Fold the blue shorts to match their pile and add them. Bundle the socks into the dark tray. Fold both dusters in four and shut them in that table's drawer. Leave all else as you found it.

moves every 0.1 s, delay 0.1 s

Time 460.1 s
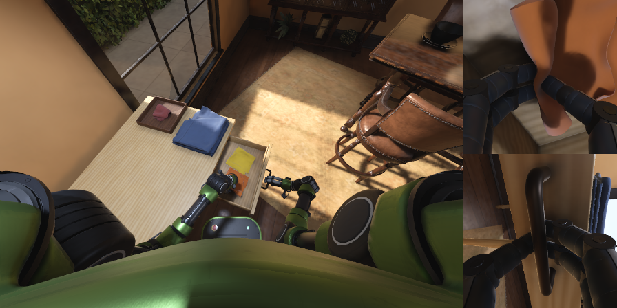C561 R553723326409525533476403509000t500496642i512501643m488501643e554653247 L498719313500600500578500562008t500513644i512487645m488488645e434651233 E500562

L502500501i500491501
hold
L502499500t500501500
L502498500
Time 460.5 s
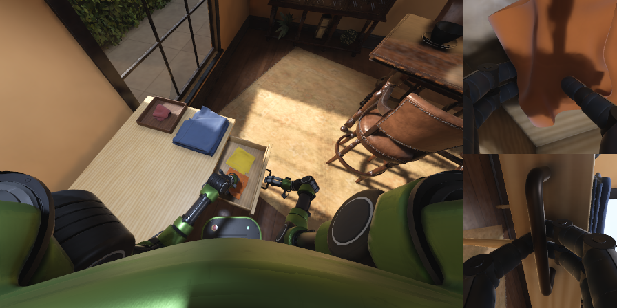C561 R553723326409525533476403509000t500496642i512501643m488501643e554653247 L499719314500600500578500562041t500530645i512472647m488471646e434651234 E500562

L502498501
L501498501
L501497501
L501494500
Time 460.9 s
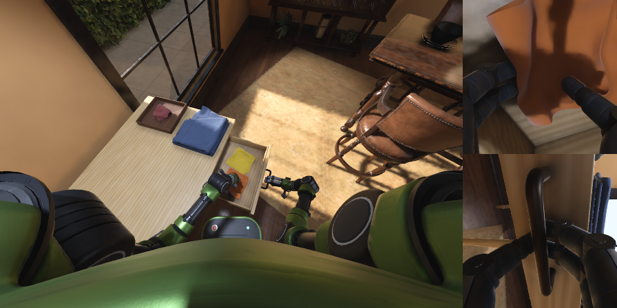C561 R553723326409525533476403509000t500496642i512501643m488501643e554653247 L499719314500600500578500562042t500530645i512471647m488471646e435652234 E500562

L501489500
L500483499
L500478499
L500475499500501500500
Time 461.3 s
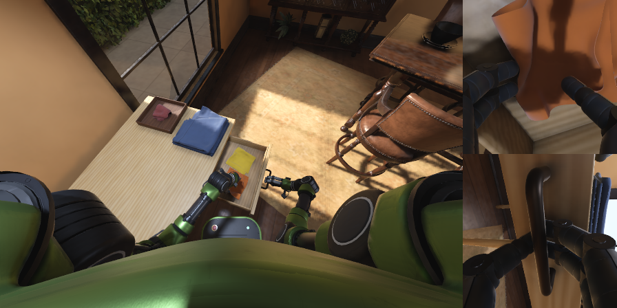C561 R553723326409525533476403509000t500496642i512501643m488501643e554653247 L500716315500600500578500562042t500530645i512471647m488471646e435652234 E500562

L500474500
L500474502
L500474504
L501474506500501500500
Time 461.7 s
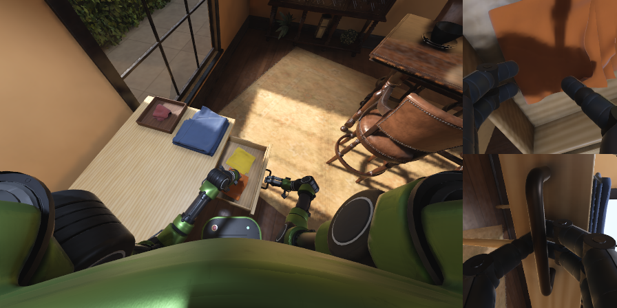C561 R553723326409525533476403509000t500496642i512501643m488501643e554653247 L500707315500600500579500562042t500530645i512471647m488471646e435652234 E500562

L501475508
L501479508
L501484506
L500490503
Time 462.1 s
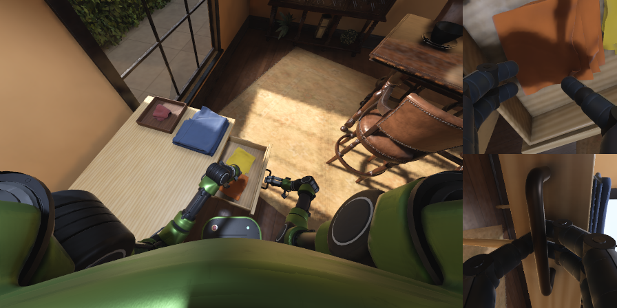C561 R553723326409525533476403509000t500496642i512501643m488501643e554653247 L500699318500600500579500561042t500530645i512471647m488471646e437652236 E500562

L500495501
hold
hold
L501502503
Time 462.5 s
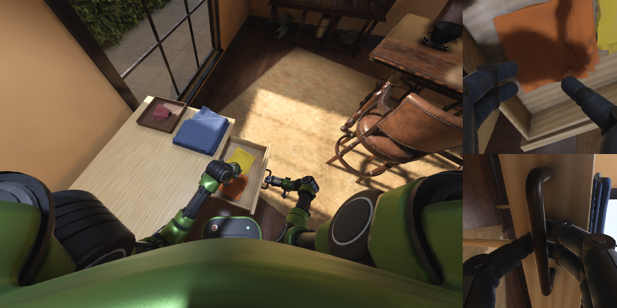C561 R553723326409525533476403509000t500496642i512501643m488501643e554653247 L500697319500600500579500561042t500530645i512471647m488471646e438652237 E500562

L503506507500499500500t500501500i500498500m500499500
L505511512500497500500
L506515515500496501500t500502500i500498500m500498500
L506517516500496501500t500502500
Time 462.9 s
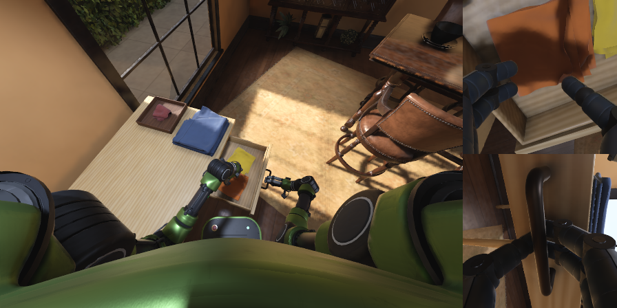C561 R553723326409525533476403509000t500496642i512501643m488501643e554653247 L501699322500600500578500562044t500531645i512470647m488470646e439652239 E500562

L506518515499496501500t500503500i500498500m500497500
L505519513499496501500t500502500m500498500
L505520512500496501500t500502500i500498500m500498500
L504521510500496501500i500498500
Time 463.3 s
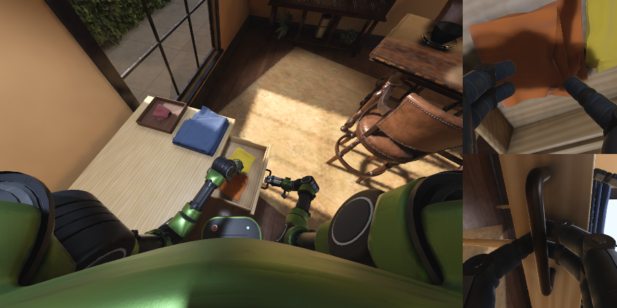C561 R553723326409525533476403509000t500496642i512501643m488501643e554653247 L503706327498600498575503566048t500533645i512468647m488468646e442653244 E500562

L503521508500496500500m500499500
L502522505500496500500
L502523504
L501523503
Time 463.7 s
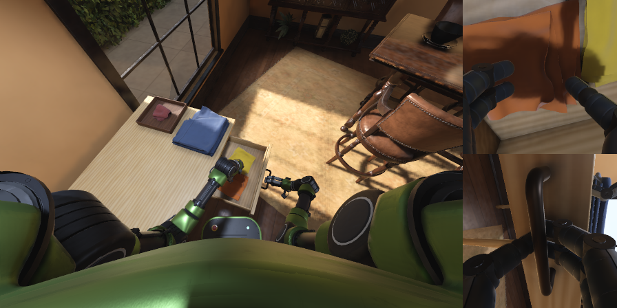C561 R553723326409525533476403509000t500496642i512501643m488501643e554653247 L504714330498600498572503570050t500534645i512467647m488467646e444653247 E500562

L501523502
L500520500
L500516499
L500509499
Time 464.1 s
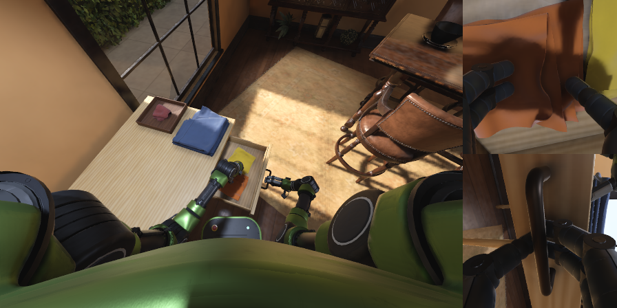C561 R553723326409525533476403509000t500496642i512501643m488501643e554653247 L505721331498600498571503570050t500534645i512467647m488467646e445653249 E500562

hold
hold
hold
L499501499
L499502499
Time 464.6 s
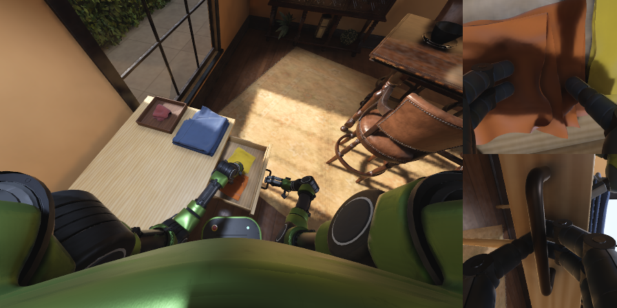C561 R553723326409525533476403509000t500496642i512501643m488501643e554653247 L505723331498600498571503570050t500534645i512467647m488467646e446653249 E500562

hold
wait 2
L500500499
L500501499
hold
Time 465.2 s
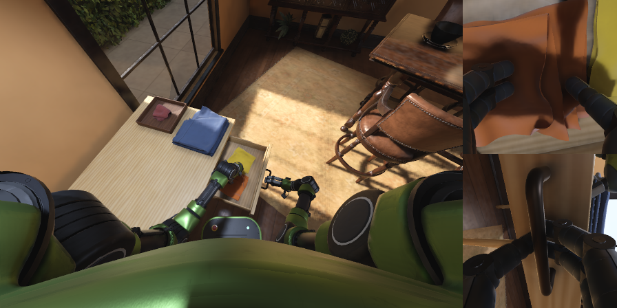C561 R553723326409525533476403509000t500496642i512501643m488501643e554653247 L505724331498600498571503570050t500534645i512467647m488467646e446653249 E500562

hold
hold
L500501499
L500502499
hold
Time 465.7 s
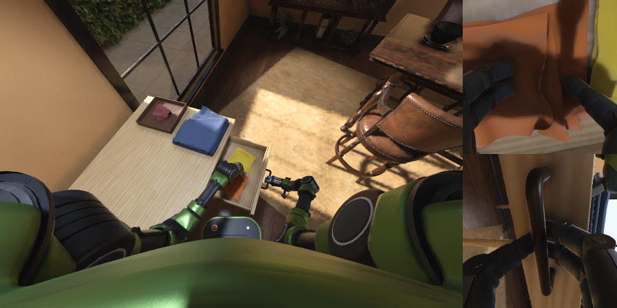C561 R553723326409525533476403509000t500496642i512501643m488501643e554653247 L505724331498600498571503570050t500534645i512467647m488467646e446653249 E500562

hold
hold
L499501499
L499502499
hold
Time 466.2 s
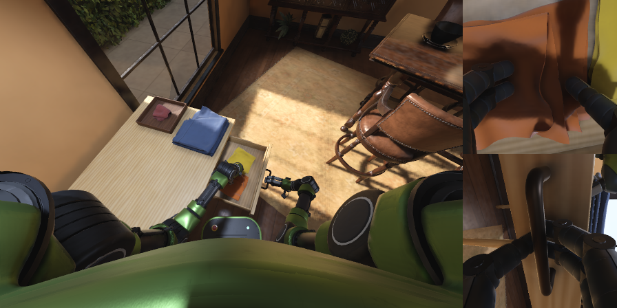C561 R553723326409525533476403509000t500496642i512501643m488501643e554653247 L505725331498600498571503570050t500534645i512467647m488467646e446653249 E500562

hold
Li500501500
L498501498t500496500i500504500m500503500
Lt500493499i500506499m500505499
L497501497t500490498i500508498m500507499
L497501497t500491498i500508498m500507499
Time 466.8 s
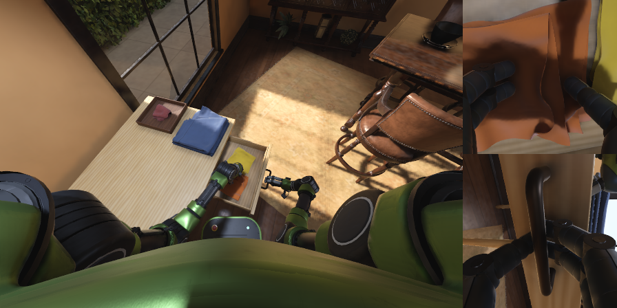C561 R553723326409525533476403509000t500496642i512501643m488501643e554653247 L505725331498600498571503570046t500532645i512469647m488469646e446653249 E500562

L497500497t500493498i500507499m500507499
L498500497t500495500i500505500m500506500
L498500497t500496500i500505500m500505500
L498500497t500496500i500504500m500505500
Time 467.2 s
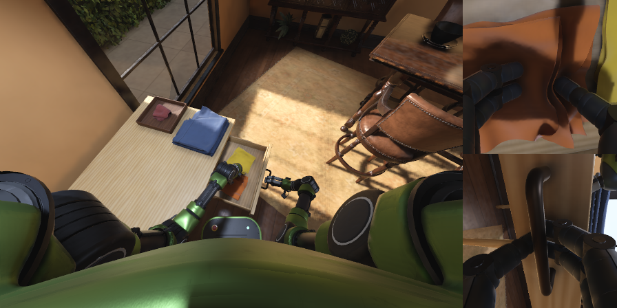C561 R553723326409525533476403509000t500496642i512501643m488501643e554653247 L504726330498600498571503570029t500522643i512476645m488476645e445653248 E500562

L498500497t500496500i500505500m500505500
L498500497t500496500i500504500
L498500498t500496500i500504500m500504500
L498500498499500500500t500496499i500504499m500505499
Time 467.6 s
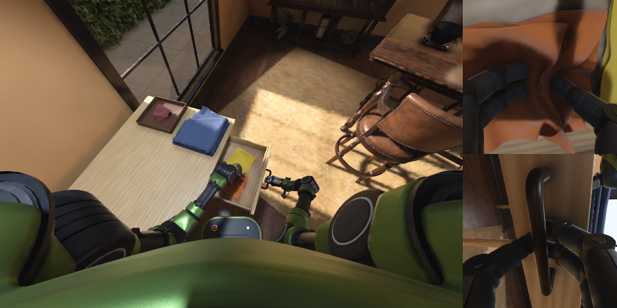C561 R553723326409525533476403509000t500496642i512501643m488501643e554653247 L503726329498600498571503570020t500518643i512481645m488480645e445653248 E500562

L498500497t500496499i500504499
L498500497t500496499i500504499m500504499
L498500497m500503500
L498500498i500503500
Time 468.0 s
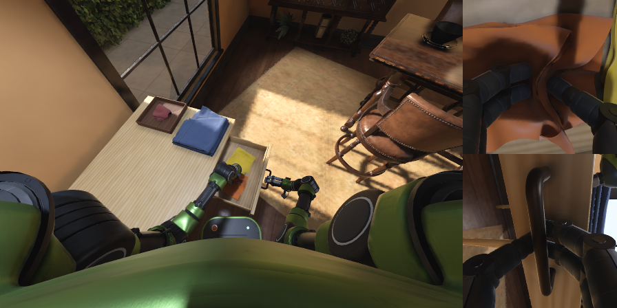C561 R553723326409525533476403509000t500496642i512501643m488501643e554653247 L503726329498600497571504570013t500515643i512484645m488484645e444653247 E500562

Lt500498500i500503500m500502500
Lt500498500i500503500m500502500
Lt500497500m500502500
Li500503500m500502500
Lt500499500i500502500
Li500501500m500501500
Lt500502501i500500501m500499501
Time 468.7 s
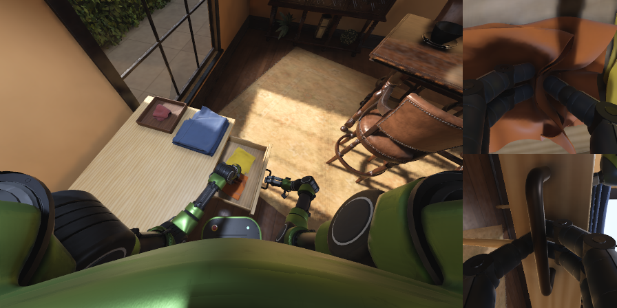C561 R553723326409525533476403509000t500496642i512501643m488501643e554653247 L502726328498600497571504570008t500512643i512487645m488487645e444653247 E500562

L500499499i500499501
L500498499t500503502m500498501
L500496499502500499500
L499495499505500496500
L499495499505500495500
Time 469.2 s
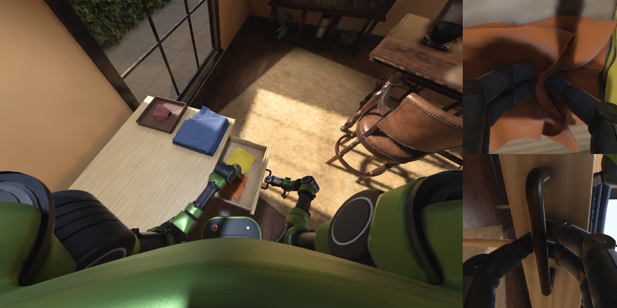C561 R553723326409525533476403509000t500496642i512501643m488501643e554653247 L502725328498600498571503570012t500515645i512486646m488486646e444653246 E500562

hold
hold
hold
L501498500
L502496501t500501500i500499500
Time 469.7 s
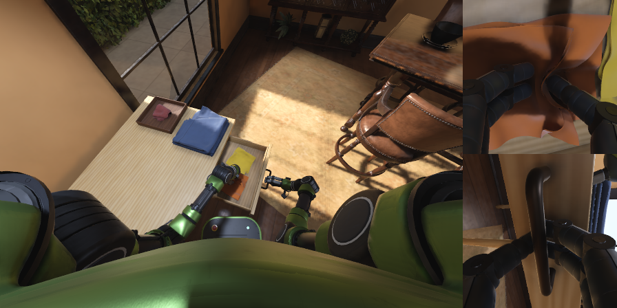C561 R553723326409525533476403509000t500496642i512501643m488501643e554653247 L502724328502600502571497570013t500515645i512486646m488485646e442653244 E500562

L502495502502500499500t500503500i500497500m500497500
L502494502504500497500t500505500i500495500m500495500
Lt500505500i500495500
hold
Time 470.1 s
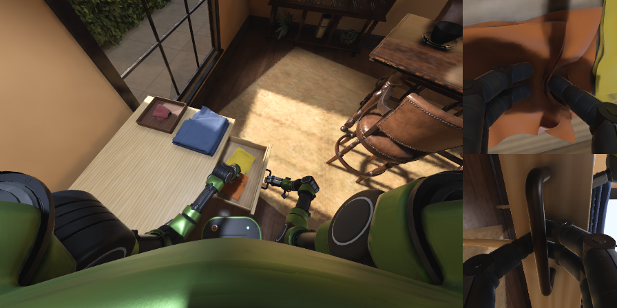C561 R553723326409525533476403509000t500496642i512501643m488501643e554653247 L503723329503600503571495570017t500518645i512484646m488483646e442653244 E500562

hold
hold
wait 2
L500500499499500501500t500498500i500502500m500502500
L500500499498500502500t500497499i500501500
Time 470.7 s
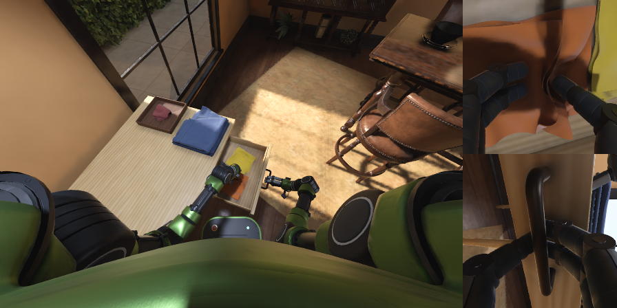C561 R553723326409525533476403509000t500496642i512501643m488501643e554653247 L503722329505600505571493570024t500521645i512480646m488481646e442653243 E500562

L500500499498500502500t500497500i500502500
L500500499t500499500i500500501m500499500
Lt500497499i500502499m500502499
Lt500501500i500499500m500499500
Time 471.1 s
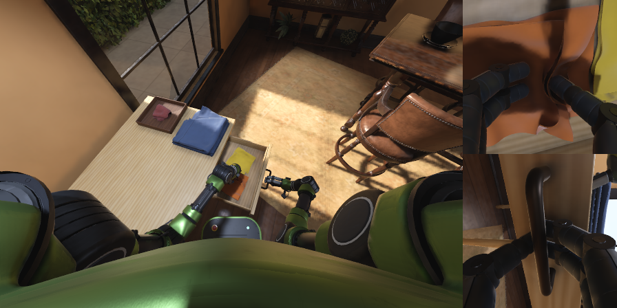C561 R553723326409525533476403509000t500496642i512501643m488501643e554653247 L503723329503600503571496570019t500518645i512482647m488482646e442653244 E500562

Lt500497499i500502499m500502500
Lt500495498i500504499m500504499
Lt500493498i500506499m500506499
Lt500500501i500501501m500501501
Li500499501m500499501
Lt500499500i500501500m500501500
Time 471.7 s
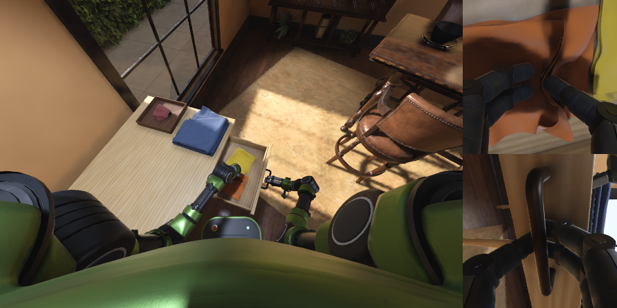C561 R553723326409525533476403509000t500496642i512501643m488501643e554653247 L503723329503600503571496570011t500514644i512486646m488486646e442653244 E500562

Lt500501500i500501500m500501500
Lt500498501i500503501m500503501
Lt500498502i500503501m500503501
Lt500498501i500504500m500504500
Lt500495500i500506500m500506500
Lt500494500i500505500m500505500
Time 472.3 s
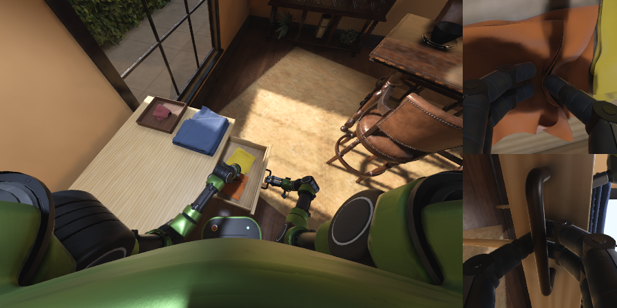C561 R553723326409525533476403509000t500496642i512501643m488501643e554653247 L503723329503600503571496570007t500513646i512488647m488488647e442653244 E500562

Li500505500m500505500
Lt500495500i500506500m500506500
L499500499t500495500i500506500m500506500
Lt500494500i500506500m500506500
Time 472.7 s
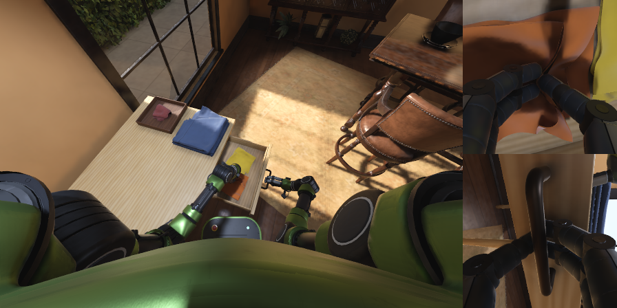C561 R553723326409525533476403509000t500496642i512501643m488501643e554653247 L503723329503600503571496570000t500507646i512494647m488494647e442653244 E500562

L499501499t500496498i500503498m500503498
Lt500491496i500507497m500507497
Lt500488494i500510495m500510495
Lt500487495m500511496
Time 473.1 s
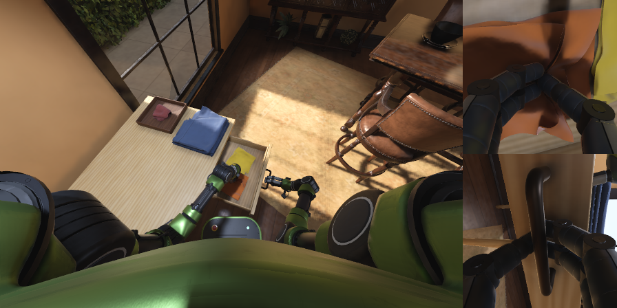C561 R553723326409525533476403509000t500496642i512501643m488501643e554653247 L503723329503600503571496570000t500506646i512495647m488495647e442653244 E500562

L500498499
L500495499
L501492500
L502491502
L502493502
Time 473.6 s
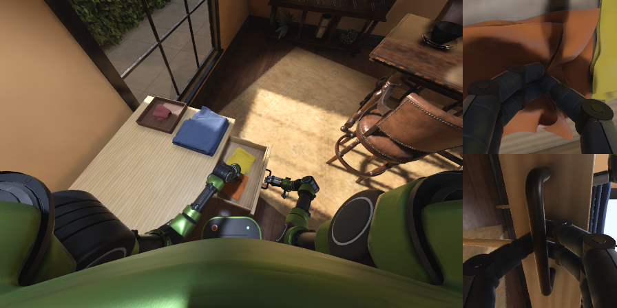C561 R553723326409525533476403509000t500496642i512501643m488501643e554653247 L503722329503600503571496570000t500505647i512495647m488496648e442653244 E500562

hold
hold
hold
L501499501
L502499503
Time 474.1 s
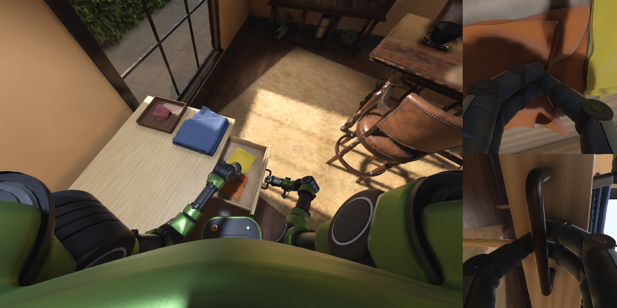C561 R553723326409525533476403509000t500496642i512501643m488501643e554653247 L504720330503600503571496570000t500505647i512495647m488496648e443653245 E500562

L504500507
L505501509
L506502510
L506501511
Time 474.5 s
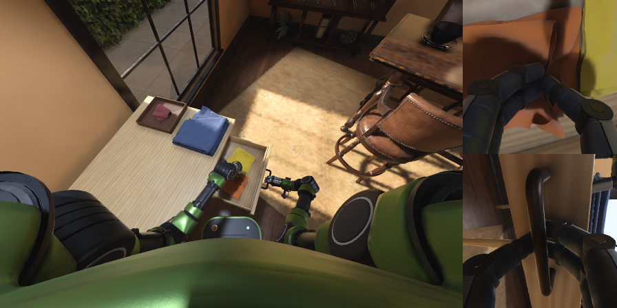C561 R553723326409525533476403509000t500496642i512501643m488501643e554653247 L505721332503600503571496570000t500505647i512495647m488496648e444653247 E500562

L506502511
L506503510
L505503509
L504503506
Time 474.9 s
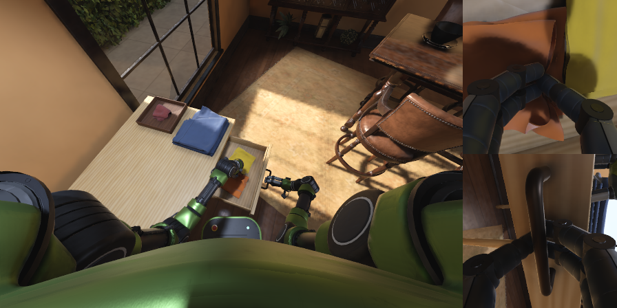C561 R553723326409525533476403509000t500496642i512501643m488501643e554653247 L507721336503600503571496570000t500505647i512495647m488496648e447653251 E500562

hold
L501500501
hold
hold
